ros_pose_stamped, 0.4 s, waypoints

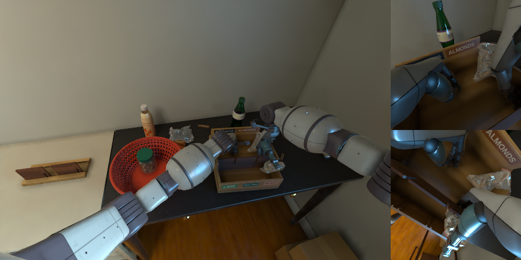R 685 -218 833, -74 -34 -58, 55 18 -82, 119, tips 22 -14 152, 30 127 154, 6 129 155. L 780 -64 775, 5 -35 -94, -99 -17 0, 0, tips 21 -56 151, 31 -65 155, 6 -56 148. Base. Head 12 44. Camera 137 17 1528, 70 15 -69, 21 -98 0
right_pose: {position: {x: 0.6853, y: -0.2180, z: 0.8334}, orientation: {x: -0.504, y: -0.730, z: 0.397, w: 0.234}}
right_gripper: {position: 0.1190}
right_thumb: {thumb_x: 0.0215, thumb_y: -0.0135, thumb_z: 0.1517}
right_index: {index_x: 0.0298, index_y: 0.1266, index_z: 0.1540}
right_middle: {middle_x: 0.0058, middle_y: 0.1295, middle_z: 0.1546}
left_pose: {position: {x: 0.7795, y: -0.0643, z: 0.7754}, orientation: {x: 0.751, y: -0.635, z: 0.136, w: 0.118}}
left_gripper: {position: 0.0000}
left_thumb: {thumb_x: 0.0213, thumb_y: -0.0556, thumb_z: 0.1507}
left_index: {index_x: 0.0306, index_y: -0.0648, index_z: 0.1548}
left_middle: {middle_x: 0.0063, middle_y: -0.0560, middle_z: 0.1481}
base: {forward: 0.0000, left: 0.0000, turn_left: 0.000}
head: {pan: 0.211, tilt: 0.768}

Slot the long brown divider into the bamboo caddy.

right_pose: {position: {x: 0.6869, y: -0.2200, z: 0.8327}, orientation: {x: -0.507, y: -0.727, z: 0.400, w: 0.233}}
right_gripper: {position: 0.1045}
right_thumb: {thumb_x: 0.0215, thumb_y: -0.0138, thumb_z: 0.1524}
right_index: {index_x: 0.0295, index_y: 0.1123, index_z: 0.1567}
right_middle: {middle_x: 0.0038, middle_y: 0.1269, middle_z: 0.1547}
left_pose: {position: {x: 0.7791, y: -0.0605, z: 0.7602}, orientation: {x: 0.753, y: -0.634, z: 0.133, w: 0.117}}
left_thumb: {thumb_x: 0.0254, thumb_y: -0.0837, thumb_z: 0.1359}
left_index: {index_x: 0.0285, index_y: -0.0407, index_z: 0.1431}
left_middle: {middle_x: 0.0063, middle_y: -0.0544, middle_z: 0.1482}
base: {forward: 0.0000, left: 0.0001, turn_left: 0.000}
head: {pan: 0.208, tilt: 0.768}
